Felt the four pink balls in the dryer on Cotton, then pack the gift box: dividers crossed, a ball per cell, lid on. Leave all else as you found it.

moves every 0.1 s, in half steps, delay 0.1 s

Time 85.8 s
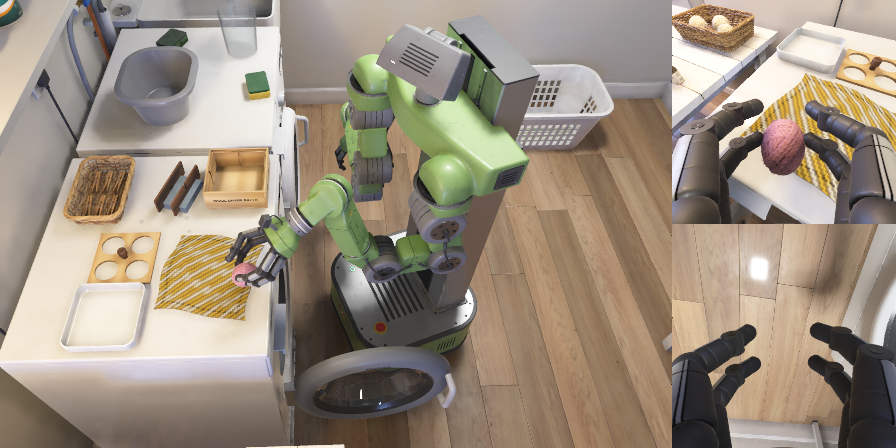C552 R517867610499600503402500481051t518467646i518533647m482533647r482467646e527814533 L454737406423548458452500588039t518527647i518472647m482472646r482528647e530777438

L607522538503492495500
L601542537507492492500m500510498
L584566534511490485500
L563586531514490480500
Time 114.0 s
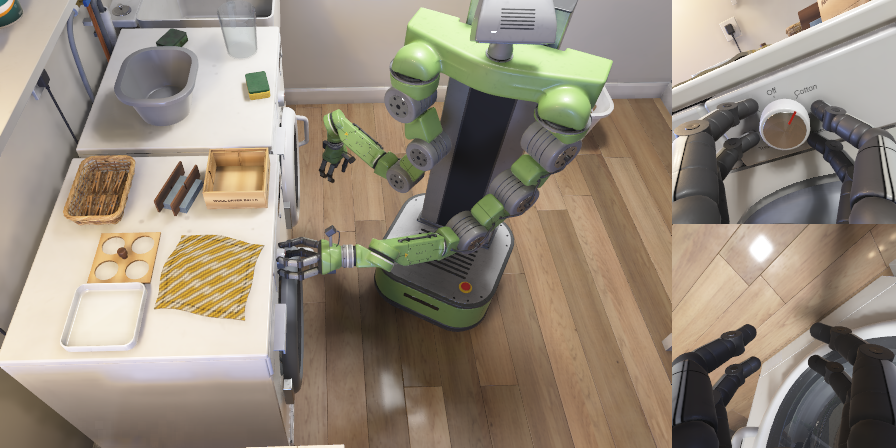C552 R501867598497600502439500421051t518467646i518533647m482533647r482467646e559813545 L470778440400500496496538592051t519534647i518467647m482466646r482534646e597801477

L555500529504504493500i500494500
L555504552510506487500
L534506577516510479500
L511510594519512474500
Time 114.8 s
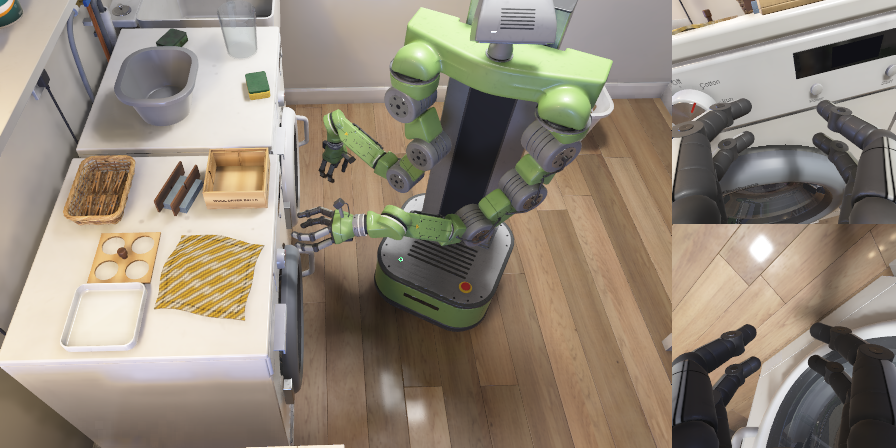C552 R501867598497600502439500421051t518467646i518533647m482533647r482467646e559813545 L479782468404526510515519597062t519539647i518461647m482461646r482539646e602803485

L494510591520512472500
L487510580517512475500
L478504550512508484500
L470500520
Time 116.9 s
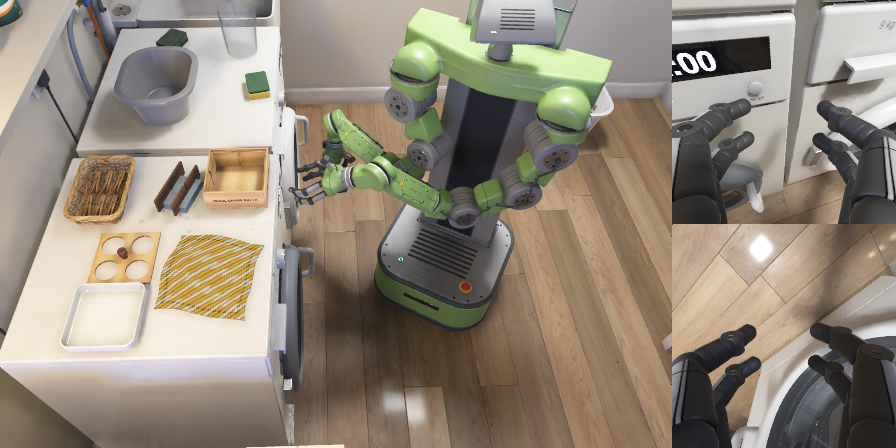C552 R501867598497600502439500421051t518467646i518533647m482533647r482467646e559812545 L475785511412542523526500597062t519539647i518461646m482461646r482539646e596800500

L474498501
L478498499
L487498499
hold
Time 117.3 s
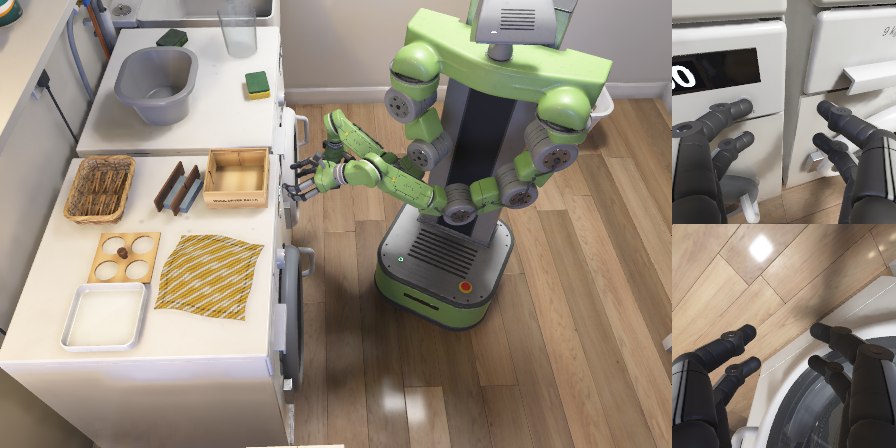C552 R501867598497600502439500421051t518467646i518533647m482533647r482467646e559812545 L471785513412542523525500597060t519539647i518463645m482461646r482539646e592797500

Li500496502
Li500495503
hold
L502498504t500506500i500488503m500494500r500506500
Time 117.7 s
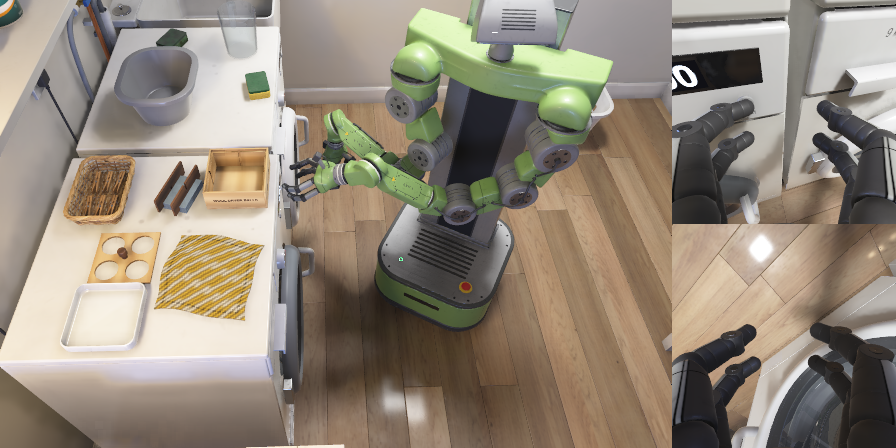C552 R501867598497600502439500421051t518467646i518533647m482533647r482467646e559812545 L470785513412542522524500597059t519539647i518464645m482461646r482539646e592797501

L519498504t500507500i500484502m500493500r500507500
L540498491499502502500i500484501
L562496471500500504500i500486500
L557492445501496510500i500499499
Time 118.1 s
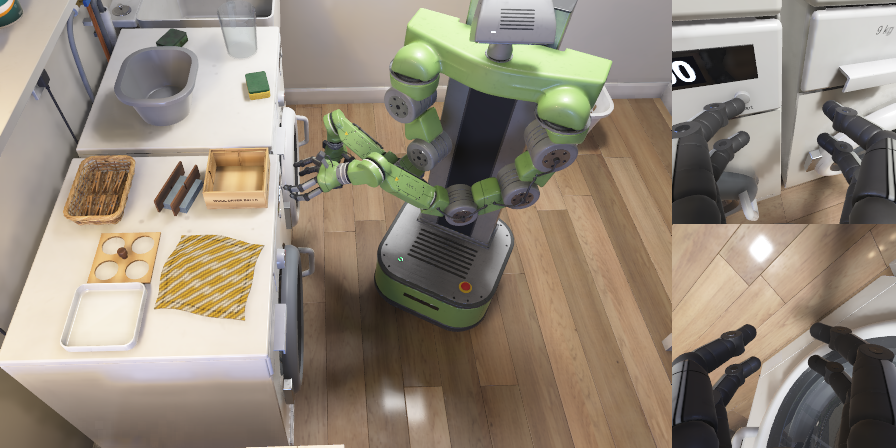C552 R501867598498600502439500421051t518467646i518533647m482533647r482467646e559812545 L474785513412541523525500597077t519545647i518452648m482455646r482545646e595799500

L532490419502492513500i500505499
L510490402503488515500i500507499
L502492395502488517500
L502492395501488519500
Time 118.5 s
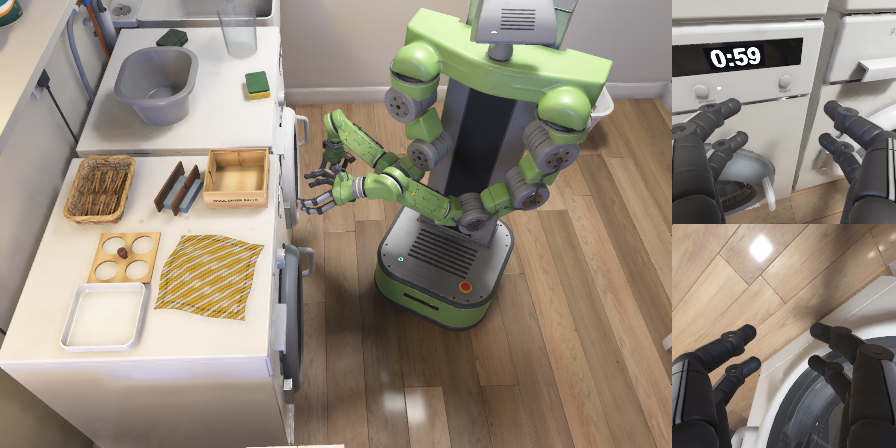C552 R501867598497600502439500421051t518467646i518533647m482533647r482467646e559812545 L481783497408533518520501598078t519545647i518452647m482455646r482545646e603804496

L504490396501488519500
L503488398502488520500
L501490397503486518500
L501490397502486517500
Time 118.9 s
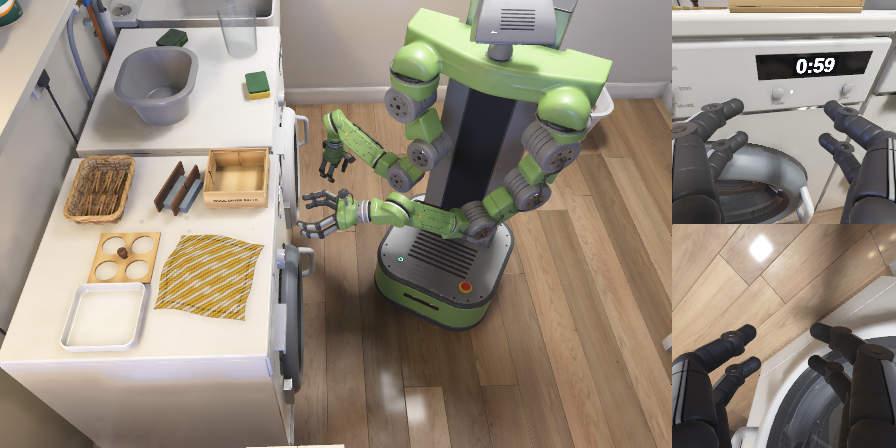C552 R501867598497600502439500421051t518467646i518533647m482533647r482467646e559812545 L482781475403521511512502599076t519545647i518454646m482454646r482545646e606806490

L503490398501488519500
L504488401501488519500
L503492403502488517500
L503490419503490515500
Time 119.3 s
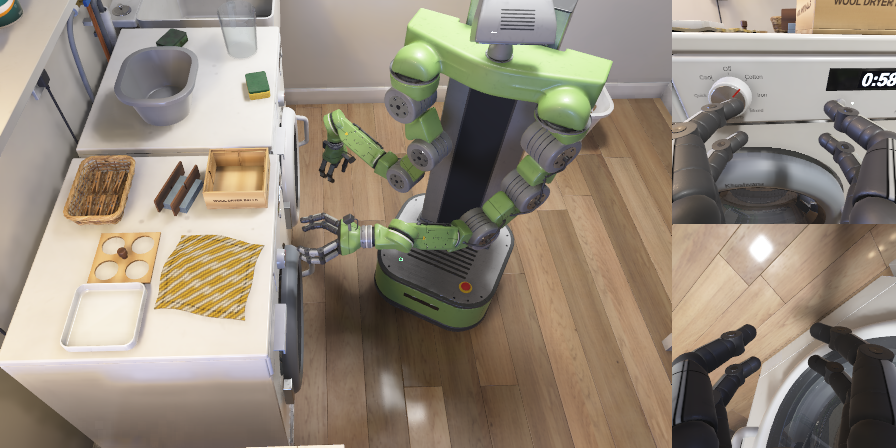C552 R501867598497600502439500421051t518467646i518533647m482533647r482467646e559812545 L482779454400508503503501600076t519545647i518454646m482454646r482545646e607806484

L501492441500492512500
L503496467501494507500
L502498488
L503498499
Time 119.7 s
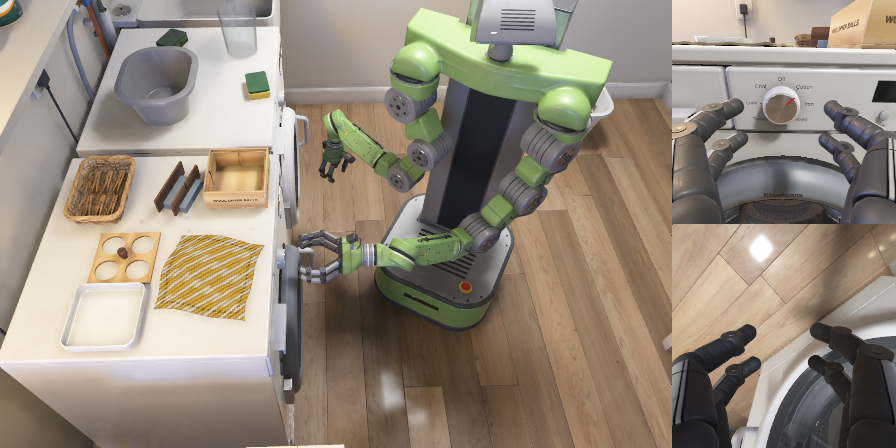C552 R501867598497600502439500421051t518467646i518533647m482533647r482467646e559812545 L482778440400500497497500600076t519545647i518454646m482454646r482545646e606806480

hold
hold
hold
hold
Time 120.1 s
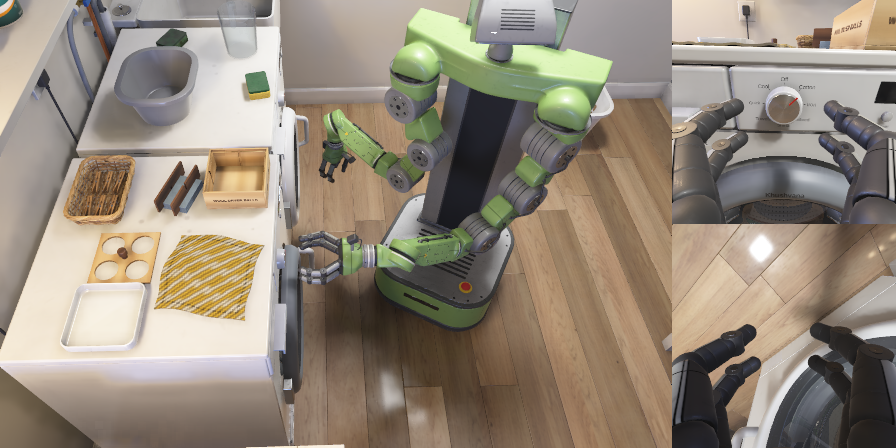C552 R501867598497600502439500421051t518467646i518533647m482533647r482467646e559812545 L482778440400500497497500600076t519545647i518454646m482454646r482545646e606806480

hold
hold
hold
hold
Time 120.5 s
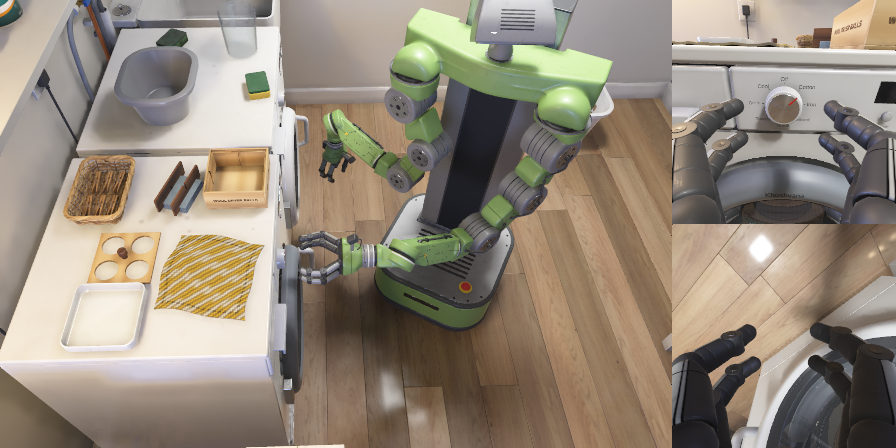C552 R501867598497600502439500421051t518467646i518533647m482533647r482467646e559812545 L482778440400500497497500600076t519545647i518454646m482454646r482545646e606806480

hold
hold
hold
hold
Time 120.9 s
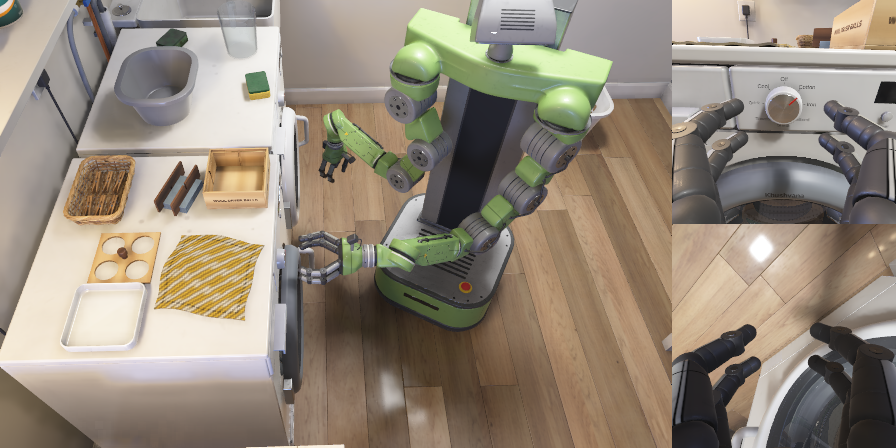C552 R501867598497600502439500421051t518467646i518533647m482533647r482467646e559812545 L482778440400500497497500600076t519545647i518454646m482454646r482545646e606806480

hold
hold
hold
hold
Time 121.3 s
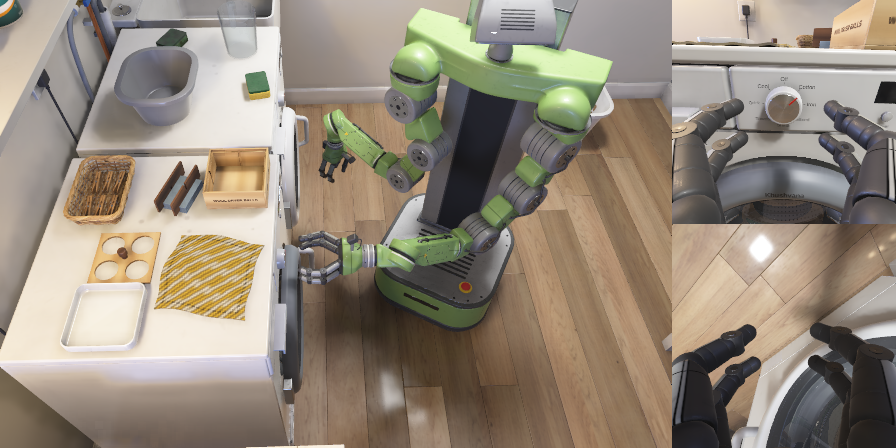C552 R501867598497600502439500421051t518467646i518533647m482533647r482467646e559812545 L482778440400500497497500600076t519545647i518454646m482454646r482545646e606806480

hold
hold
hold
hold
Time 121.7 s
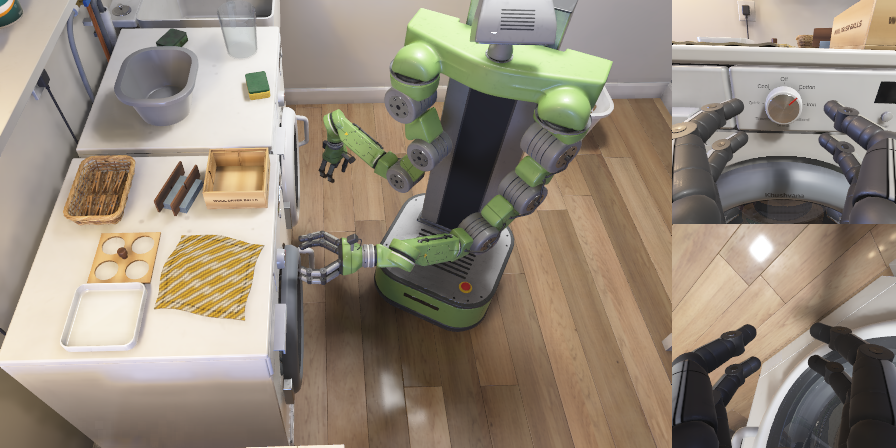C552 R501867598497600502439500421051t518467646i518533647m482533647r482467646e559812545 L482778440400500497497500600076t519545647i518454646m482454646r482545646e606806480

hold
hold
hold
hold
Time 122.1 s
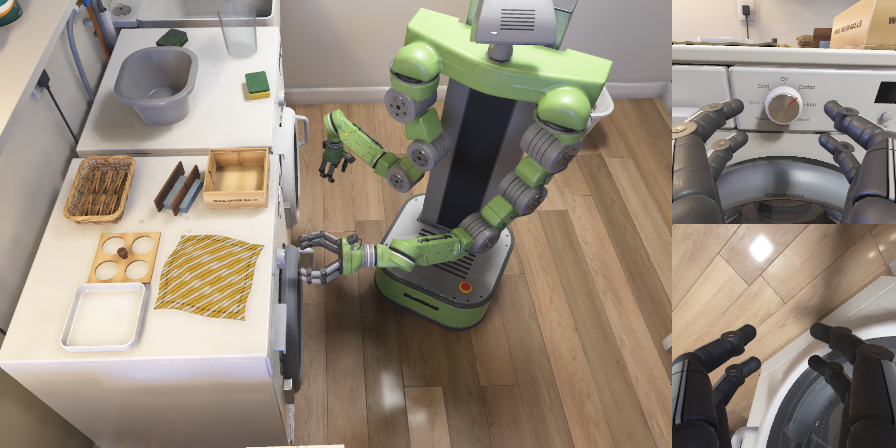C552 R501867598497600502439500421051t518467646i518533647m482533647r482467646e559812545 L482778440400500497497500600076t519545647i518454646m482454646r482545646e606806480

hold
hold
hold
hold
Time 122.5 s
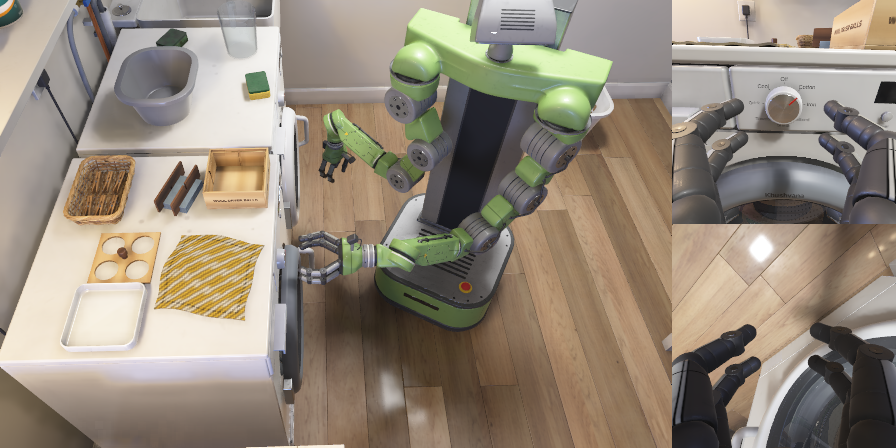C552 R501867598497600502439500421051t518467646i518533647m482533647r482467646e559812545 L482778440400500497497500600076t519545647i518454646m482454646r482545646e606806480

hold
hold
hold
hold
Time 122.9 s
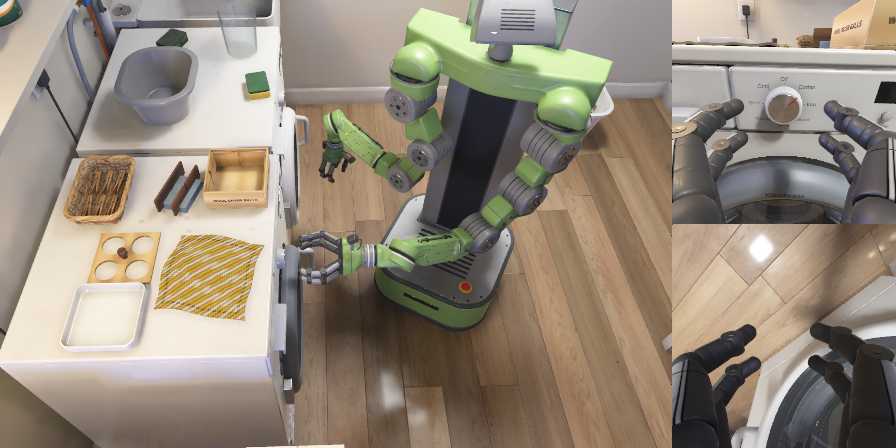C552 R501867598497600502439500421051t518467646i518533647m482533647r482467646e559812545 L482778440400500497497500600076t519545647i518454646m482454646r482545646e606806480

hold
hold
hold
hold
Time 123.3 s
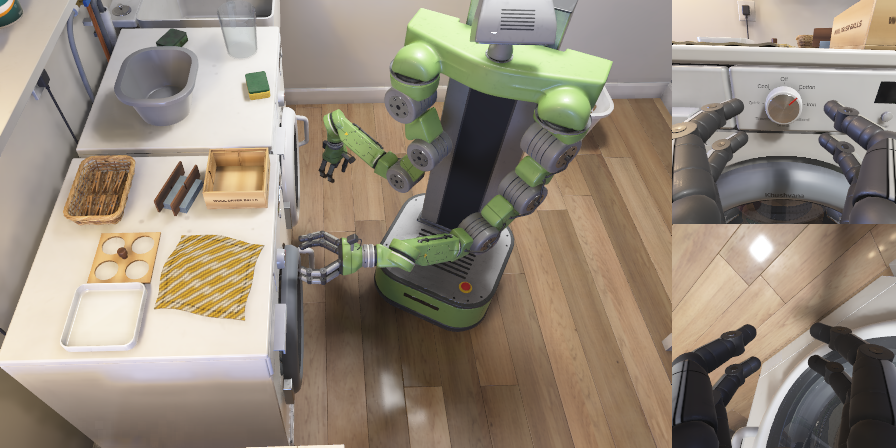C552 R501867598497600502439500421051t518467646i518533647m482533647r482467646e559812545 L482778440400500497497500600076t519545647i518454646m482454646r482545646e606806480

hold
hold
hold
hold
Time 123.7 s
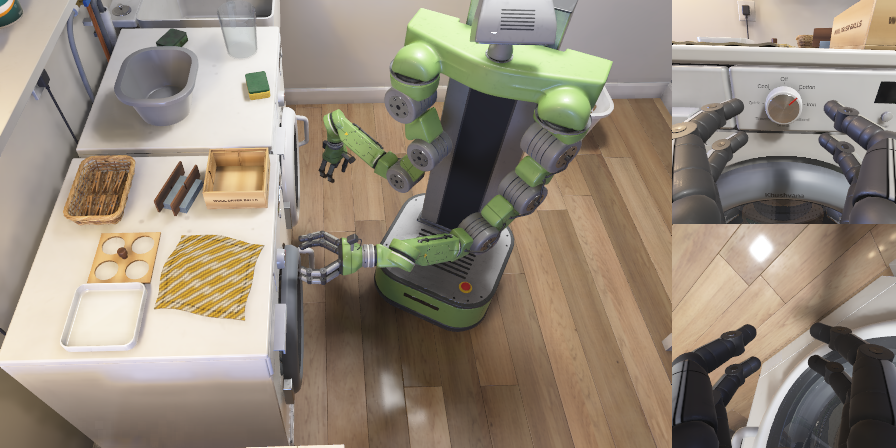C552 R501867598497600502439500421051t518467646i518533647m482533647r482467646e559812545 L482778440400500497497500600076t519545647i518454646m482454646r482545646e606806480

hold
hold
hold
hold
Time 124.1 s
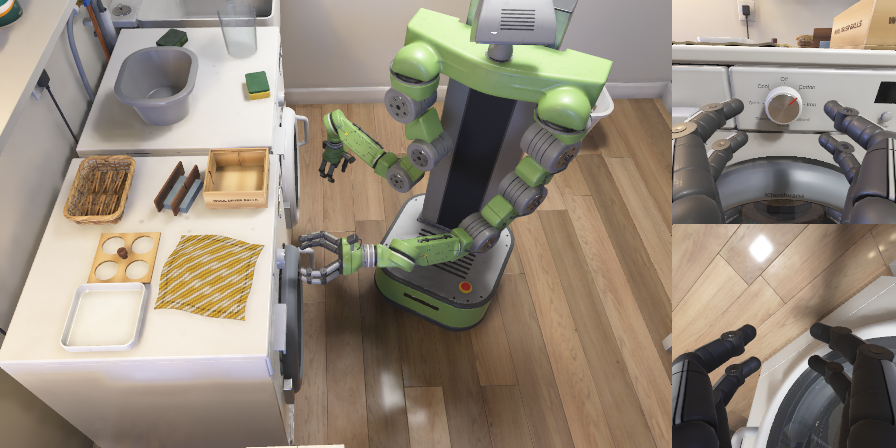C552 R501867598497600502439500421051t518467646i518533647m482533647r482467646e559812545 L482778440400500497497500600076t519545647i518454646m482454646r482545646e606806480

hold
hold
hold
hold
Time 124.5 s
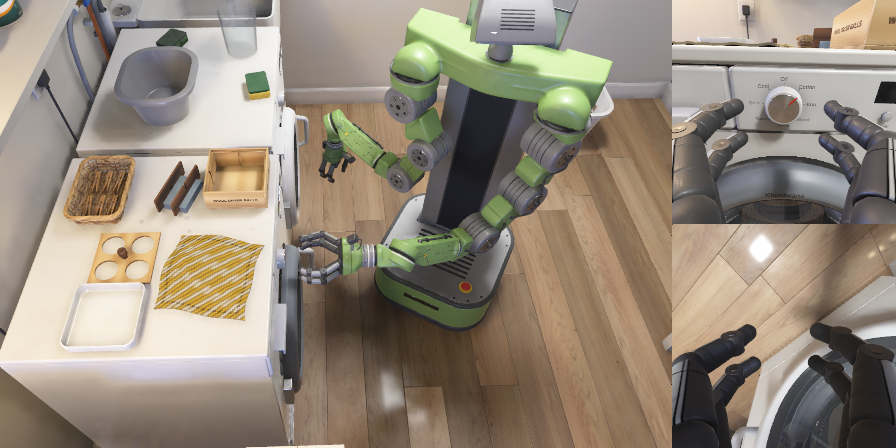C552 R501867598497600502439500421051t518467646i518533647m482533647r482467646e559812545 L482778440400500497497500600076t519545647i518454646m482454646r482545646e606806480

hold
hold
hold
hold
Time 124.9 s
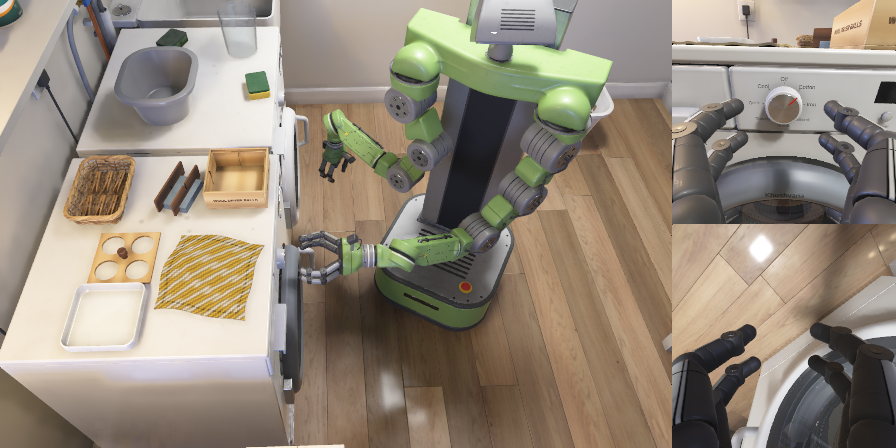C552 R501867598497600502439500421051t518467646i518533647m482533647r482467646e559812545 L482778440400500497497500600076t519545647i518454646m482454646r482545646e606806480

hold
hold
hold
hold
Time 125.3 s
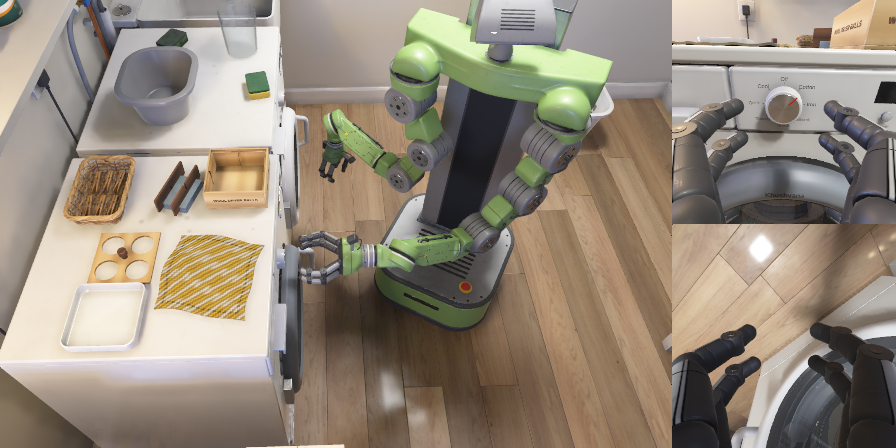C552 R501867598497600502439500421051t518467646i518533647m482533647r482467646e559812545 L482778440400500497497500600076t519545647i518454646m482454646r482545646e606806480

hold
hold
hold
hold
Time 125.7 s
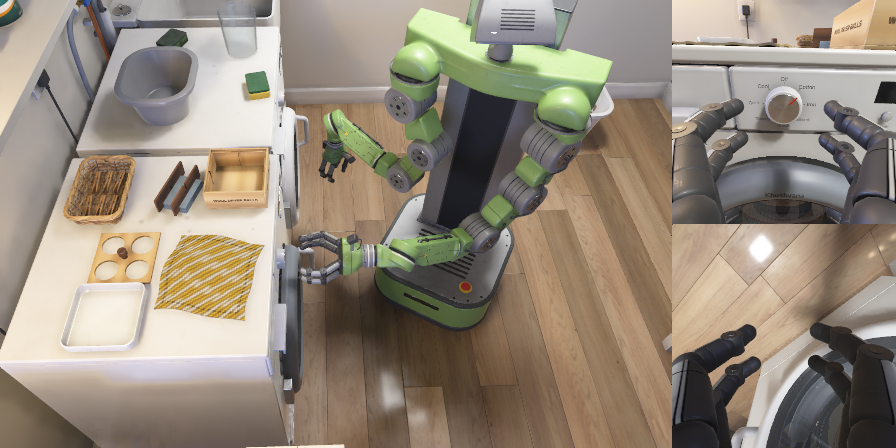C552 R501867598497600502439500421051t518467646i518533647m482533647r482467646e559812545 L482778440400500497497500600076t519545647i518454646m482454646r482545646e606806480

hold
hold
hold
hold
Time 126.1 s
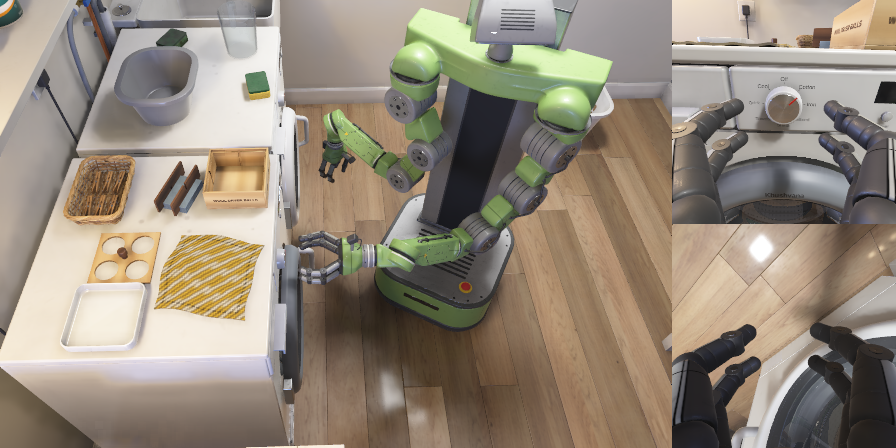C552 R501867598497600502439500421051t518467646i518533647m482533647r482467646e559812545 L482778440400500497497500600076t519545647i518454646m482454646r482545646e606806480

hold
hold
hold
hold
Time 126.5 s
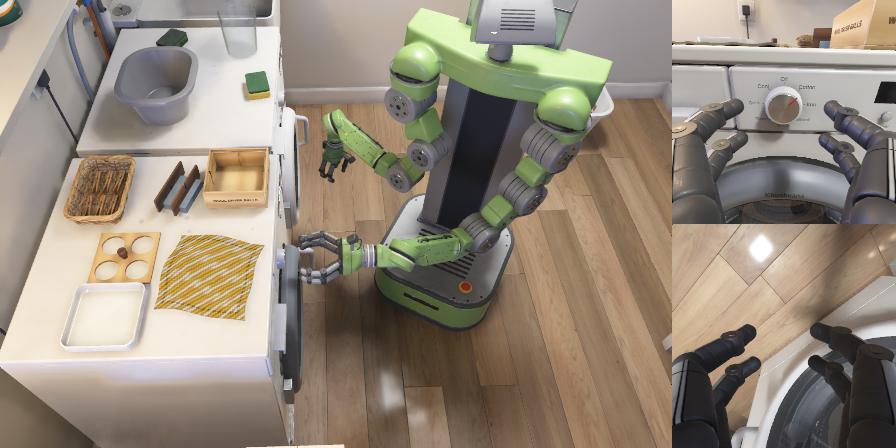C552 R501867598497600502439500421051t518467646i518533647m482533647r482467646e559812545 L482778440400500497497500600076t519545647i518454646m482454646r482545646e606806480

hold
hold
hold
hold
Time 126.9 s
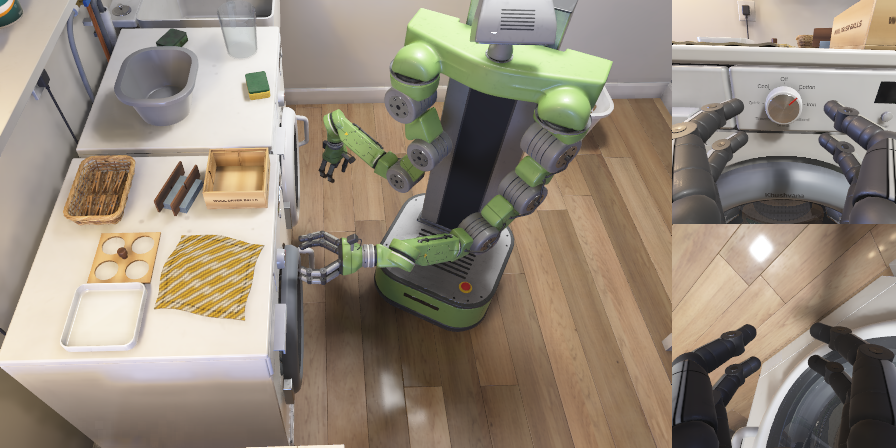C552 R501867598497600502439500421051t518467646i518533647m482533647r482467646e559812545 L482778440400500497497500600076t519545647i518454646m482454646r482545646e606806480

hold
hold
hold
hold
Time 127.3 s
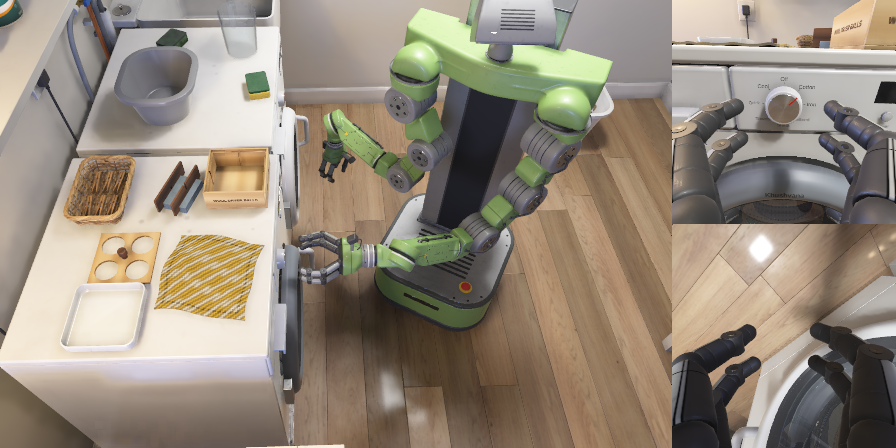C552 R501867598497600502439500421051t518467646i518533647m482533647r482467646e559812545 L482778440400500497497500600076t519545647i518454646m482454646r482545646e606806480

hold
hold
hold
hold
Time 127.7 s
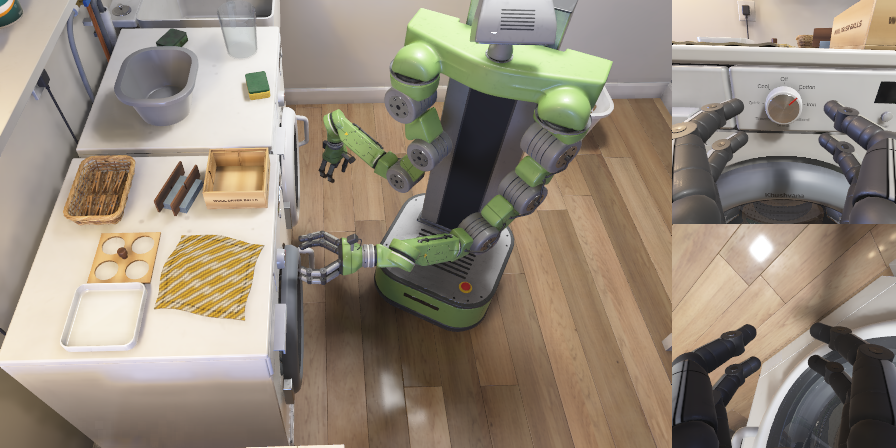C552 R501867598497600502439500421051t518467646i518533647m482533647r482467646e559812545 L482778440400500497497500600076t519545647i518454646m482454646r482545646e606806480

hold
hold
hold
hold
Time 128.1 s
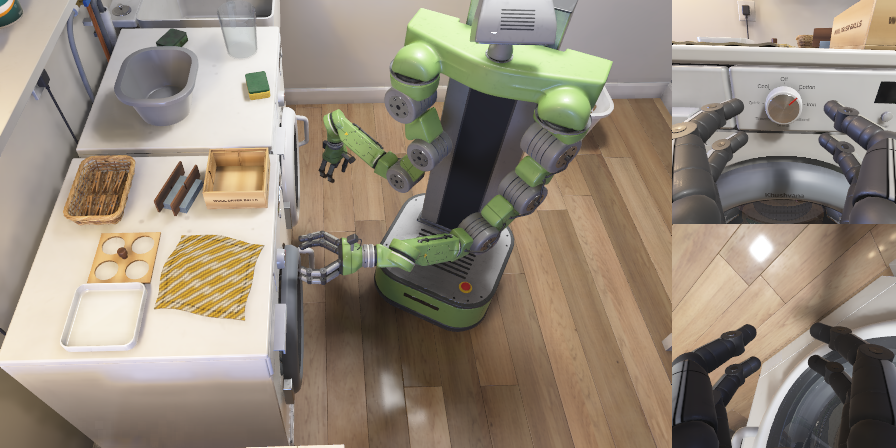C552 R501867598497600502439500421051t518467646i518533647m482533647r482467646e559812545 L482778440400500497497500600076t519545647i518454646m482454646r482545646e606806480

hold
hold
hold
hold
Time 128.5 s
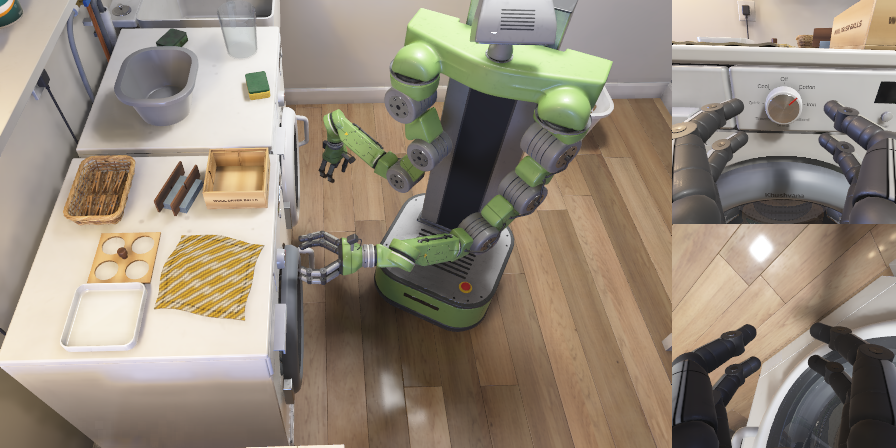C552 R501867598497600502439500421051t518467646i518533647m482533647r482467646e559812545 L482778440400500497497500600076t519545647i518454646m482454646r482545646e606806480

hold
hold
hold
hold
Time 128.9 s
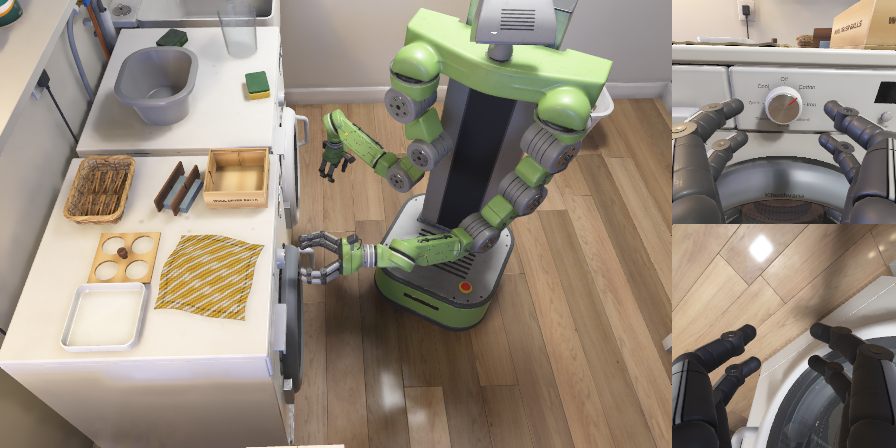C552 R501867598497600502439500421051t518467646i518533647m482533647r482467646e559812545 L482778440400500497497500600076t519545647i518454646m482454646r482545646e606806480

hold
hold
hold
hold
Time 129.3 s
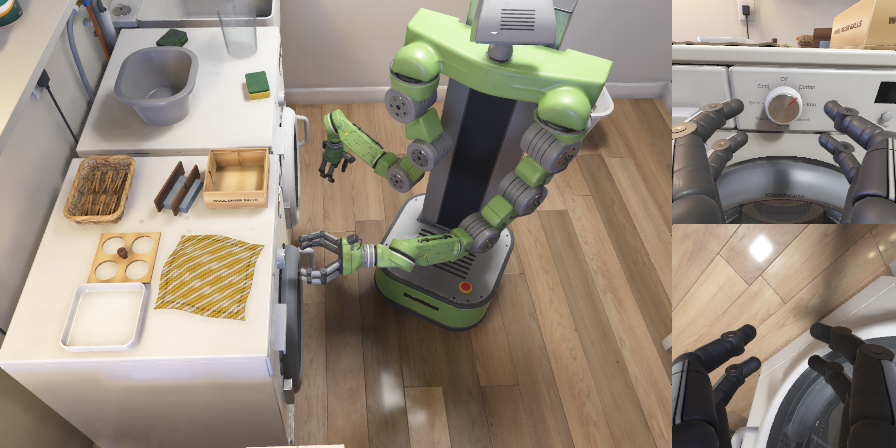C552 R501867598497600502439500421051t518467646i518533647m482533647r482467646e559812545 L482778440400500497497500600076t519545647i518454646m482454646r482545646e606806480

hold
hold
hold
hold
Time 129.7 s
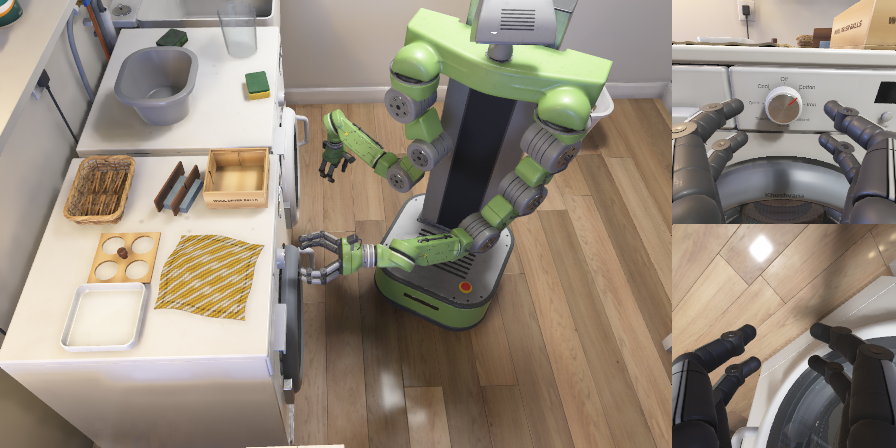C552 R501867598497600502439500421051t518467646i518533647m482533647r482467646e559812545 L482778440400500497497500600076t519545647i518454646m482454646r482545646e606806480

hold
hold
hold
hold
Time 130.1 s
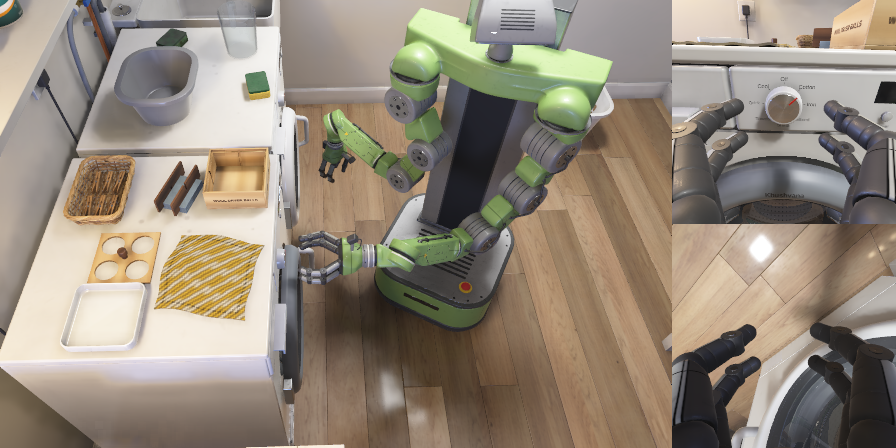C552 R501867598497600502439500421051t518467646i518533647m482533647r482467646e559812545 L482778440400500497497500600076t519545647i518454646m482454646r482545646e606806480

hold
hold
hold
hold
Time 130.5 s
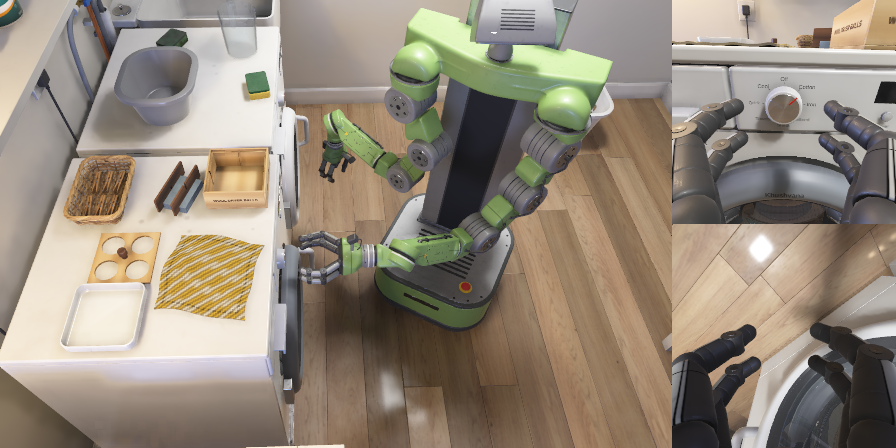C552 R501867598497600502439500421051t518467646i518533647m482533647r482467646e559812545 L482778440400500497497500600076t519545647i518454646m482454646r482545646e606806480

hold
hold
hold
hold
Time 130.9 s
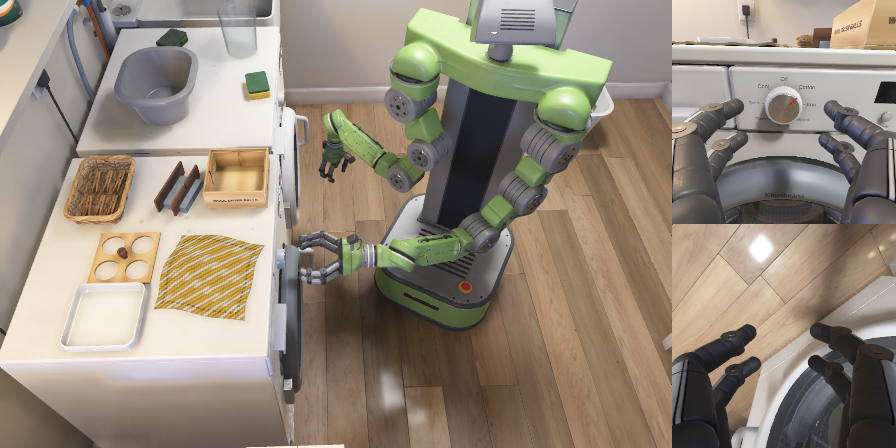C552 R501867598497600502439500421051t518467646i518533647m482533647r482467646e559812545 L482778440400500497497500600076t519545647i518454646m482454646r482545646e606806480

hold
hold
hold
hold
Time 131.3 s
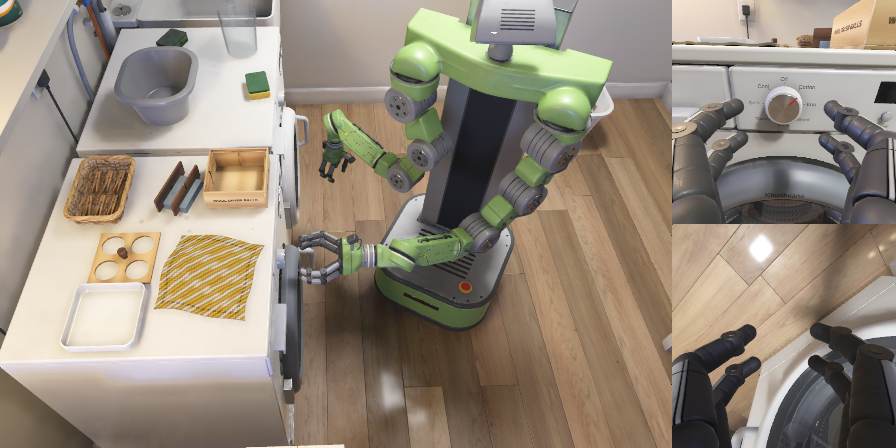C552 R501867598497600502439500421051t518467646i518533647m482533647r482467646e559812545 L482778440400500497497500600076t519545647i518454646m482454646r482545646e606806480

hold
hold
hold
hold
